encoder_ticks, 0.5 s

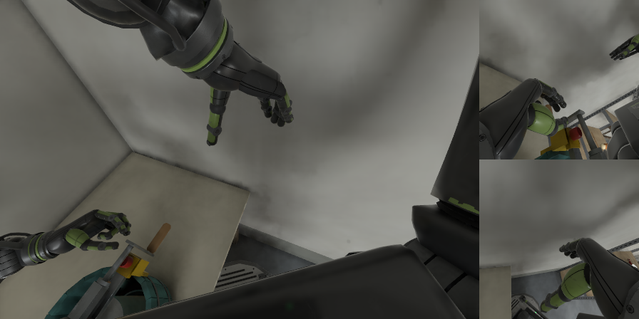R joints 144 12 -100 109 -54 112 -25, 313 -69 1241, 0 0 -100, 34 -94 0, 96, tips 15 -12 123, 21 106 124, 4 106 125, -13 107 122, -28 104 102. L joints 64 89 -108 109 2 61 133, 257 236 1012, -49 -87 -9, -87 49 2, 16, tips 15 -31 125, 24 -61 126, 7 -62 125, -10 -41 65, -21 -39 59. Torso joints 472. Base. Camera 95 -13 1434, 60 -13 -79, -22 -98 0
3681,2187,906,3291,1430,3324,1762,96,15,-12,123,21,106,124,4,106,125,-13,107,122,-28,104,102,2778,3064,818,3291,2071,2745,3567,16,15,-31,125,24,-61,126,7,-62,125,-10,-41,65,-21,-39,59,472,0,0,2048

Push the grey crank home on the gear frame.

3681,2187,906,3292,1430,3324,1762,96,15,-12,123,21,106,124,4,106,125,-13,107,122,-28,104,102,2784,3059,829,3252,2069,2779,3585,14,15,-32,125,24,-61,126,7,-62,126,-10,-41,66,-21,-39,59,472,0,0,2048
